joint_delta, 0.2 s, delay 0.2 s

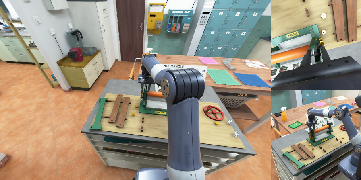R joints -17 42 56 0 82 17, 586 168 174, 0 0 -100, -1 100 0, 33. Torso joints 488. Base. Camera 25 165 662, 75 10 -66, 14 -99 0

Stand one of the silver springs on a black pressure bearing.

R500495482500523500500 B500500500
